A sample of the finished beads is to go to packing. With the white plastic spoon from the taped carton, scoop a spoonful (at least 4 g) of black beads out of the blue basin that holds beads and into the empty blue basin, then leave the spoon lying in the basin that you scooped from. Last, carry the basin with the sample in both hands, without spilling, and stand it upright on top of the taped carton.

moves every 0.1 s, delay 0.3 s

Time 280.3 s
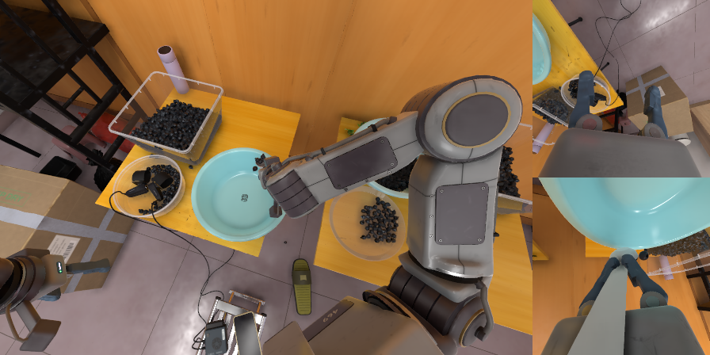C566 R502624308487581558403500477002e548544284 L420602245500600500414500448072e430537189 E468566

R481523485479507498500
R490526493477503498500
R496525498476501499500
R499523501475500499500
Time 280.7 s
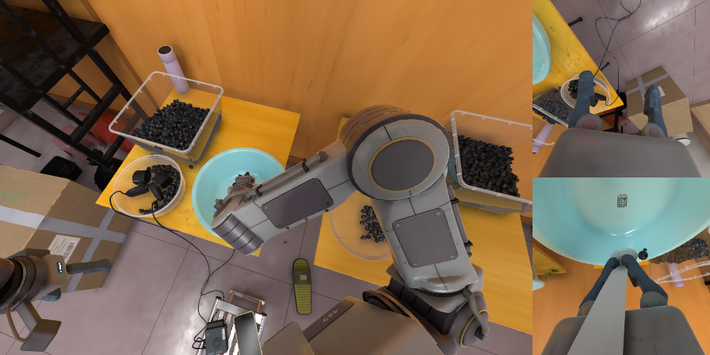C566 R483629297497588548400500493002e529546278 L414602244500600500415500448072e425537189 E468566

R500518503475500499500
R500512506475500499500
R500507508475500499500
R499503509475500499500
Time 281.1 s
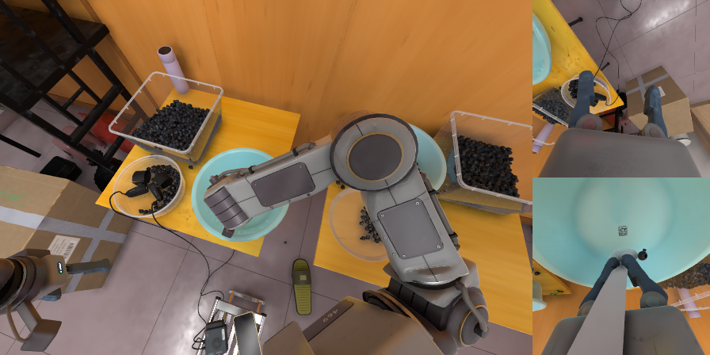C566 R482637296499598522400500495002e531553285 L414602244500600500415500448072e425537189 E468566

R500501509475500499500
R499500509475500499500
R500501509475500499500
R499500509476500499500
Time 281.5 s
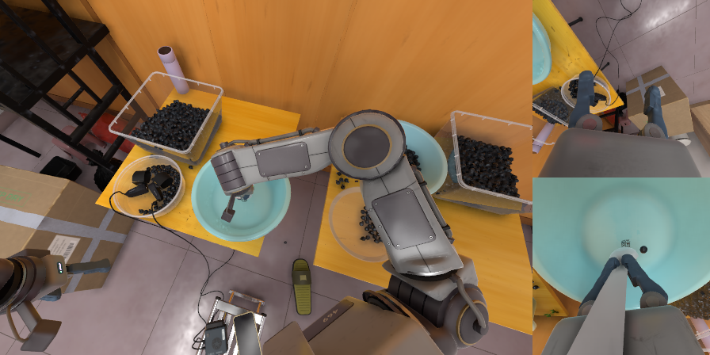C566 R481639298501600494400500495002e532558289 L414602244500600500415500448072e425537189 E468566

R499500509476500499500
R499499509476500499500
R499499509476500499500
R499499509476500499500
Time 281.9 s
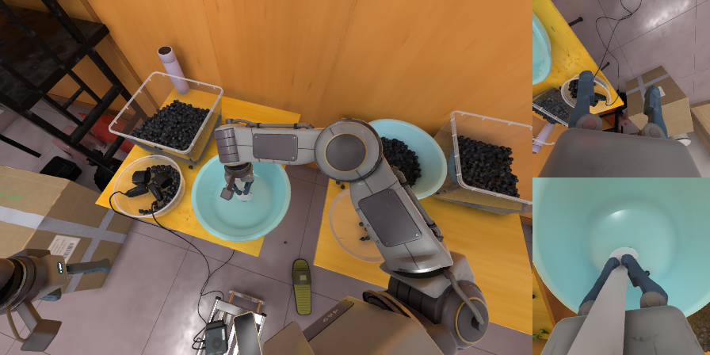C566 R481640301502594466400500495002e527565289 L414602244500600500415500448072e425537189 E468566

R499499508480500499500
R500499505485500499500
R501499503491500499500
hold
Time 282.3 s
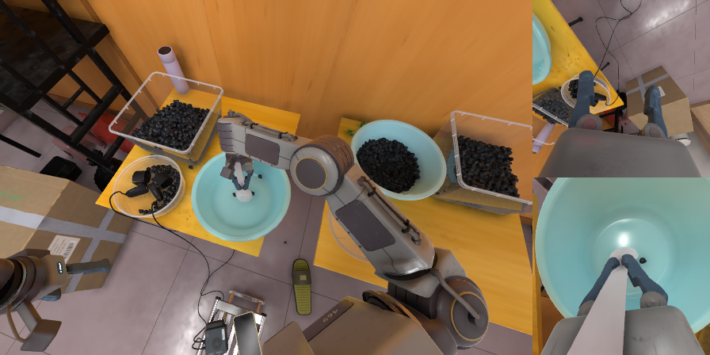C566 R481639304503581442400500495002e520578288 L414602244500600500415500448072e425537189 E468566

hold
R500500500499500500500
hold
hold
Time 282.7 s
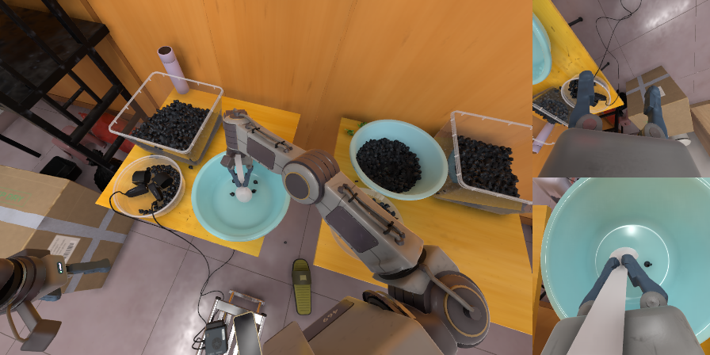C566 R481639305504575434400500495002e520583288 L414602244500600500415500448072e425537189 E468566

hold
hold
hold
hold
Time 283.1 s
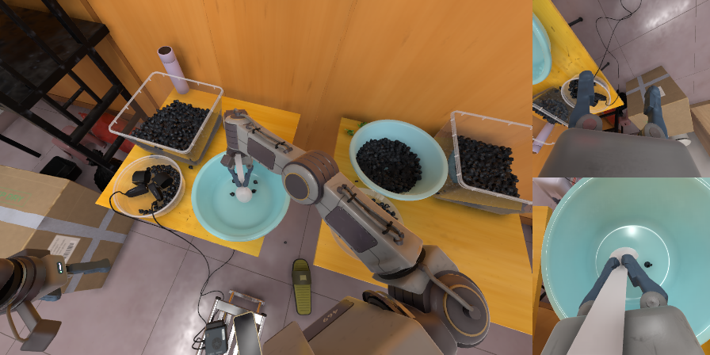C566 R481639305504574433400500495002e520584288 L414602244500600500415500448072e425537189 E468566

hold
hold
hold
hold
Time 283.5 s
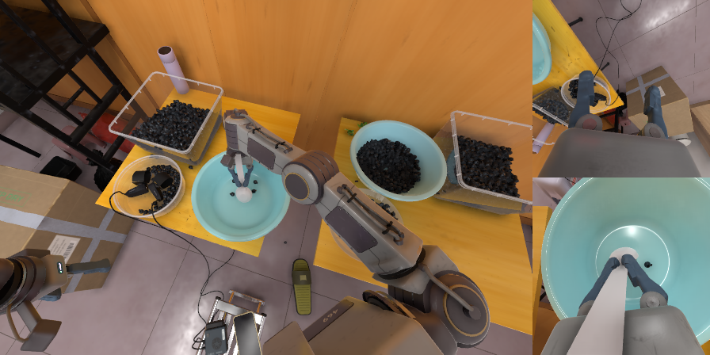C566 R481639305504574433400500495002e520584288 L414602244500600500415500448072e425537189 E468566

hold
hold
hold
hold
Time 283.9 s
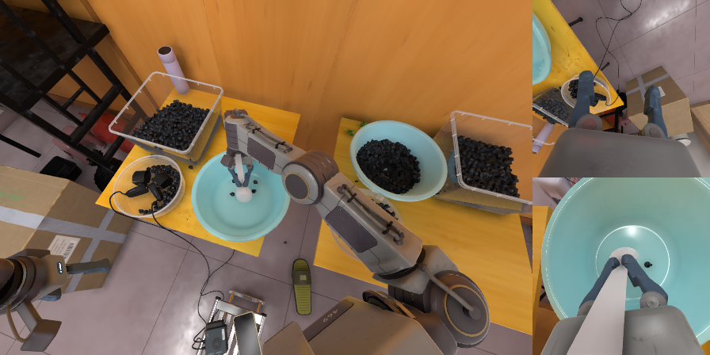C566 R481639305504574433400500495002e520584288 L414602244500600500415500448072e425537189 E468566

hold
hold
hold
hold
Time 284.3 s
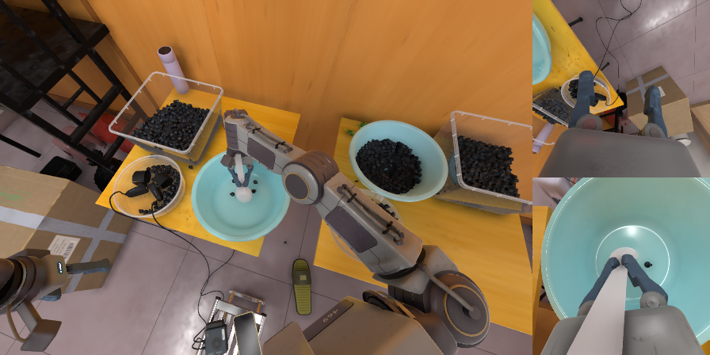C566 R481639305504574433400500495002e520584288 L414602244500600500415500448072e425537189 E468566

hold
hold
hold
hold
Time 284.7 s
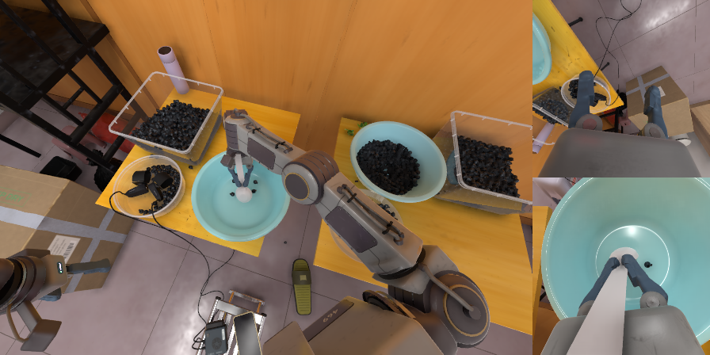C566 R481639305504574433400500495002e520584288 L414602244500600500415500448072e425537189 E468566

hold
hold
hold
hold
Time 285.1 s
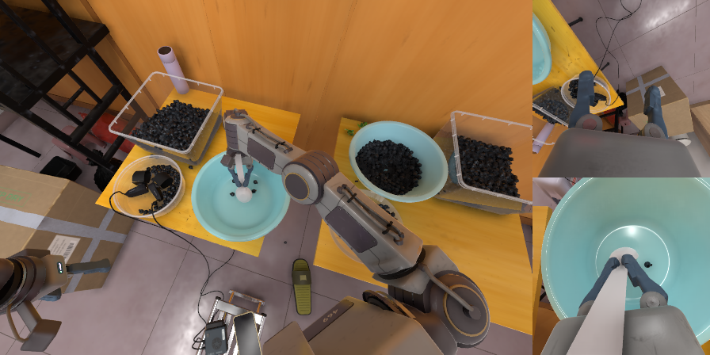C566 R481639305504574433400500495002e520584288 L414602244500600500415500448072e425537189 E468566

hold
hold
hold
hold
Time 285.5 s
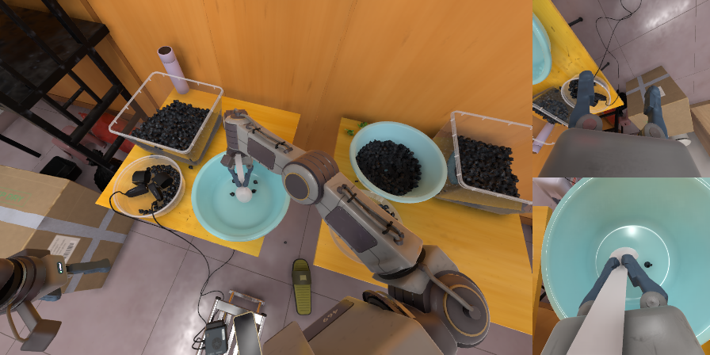C566 R481639305504574433400500495002e520584288 L414602244500600500415500448072e425537189 E468566

hold
hold
hold
hold
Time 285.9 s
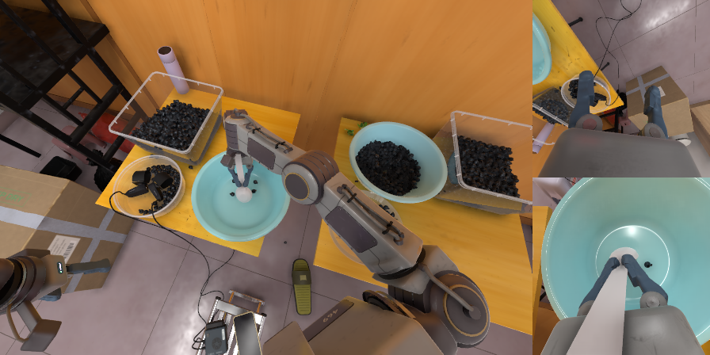C566 R481639305504574433400500495002e520584288 L414602244500600500415500448072e425537189 E468566

hold
hold
hold
hold
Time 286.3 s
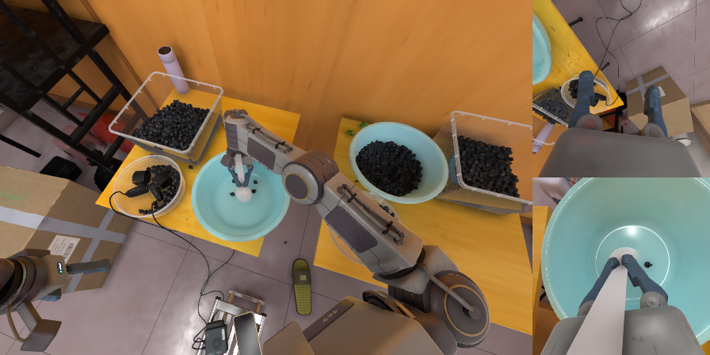C566 R481639305504574433400500495002e520584288 L414602244500600500415500448072e425537189 E468566

hold
hold
hold
hold
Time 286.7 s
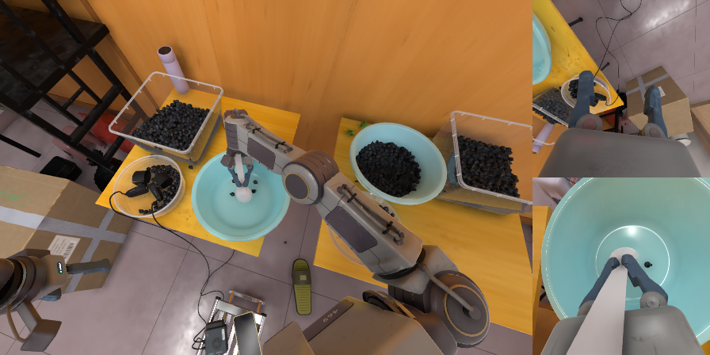C566 R481639305504574433400500495002e520584288 L414602244500600500415500448072e425537189 E468566

hold
hold
hold
hold
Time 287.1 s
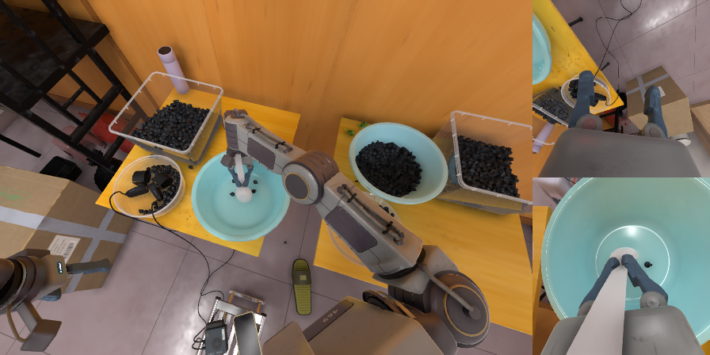C566 R481639305504574433400500495002e520584288 L414602244500600500415500448072e425537189 E468566

hold
hold
hold
hold
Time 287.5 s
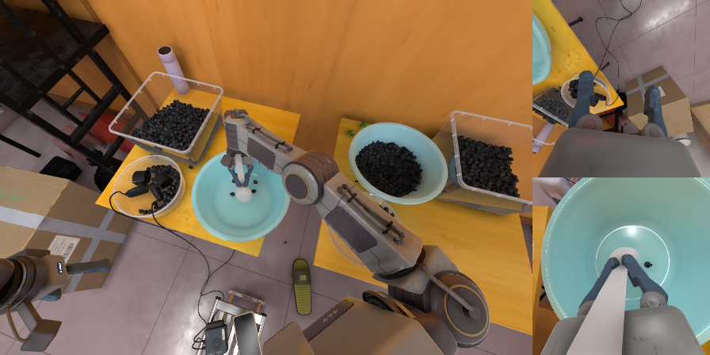C566 R481639305504574433400500495002e520584288 L414602244500600500415500448072e425537189 E468566

hold
hold
hold
hold
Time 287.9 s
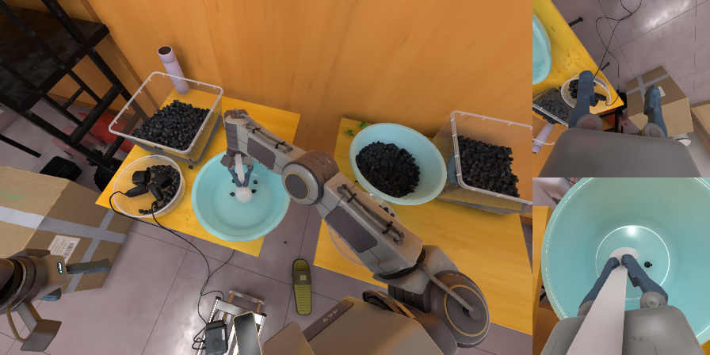C566 R481639305504574433400500495002e520584288 L414602244500600500415500448072e425537189 E468566

hold
hold
hold
hold
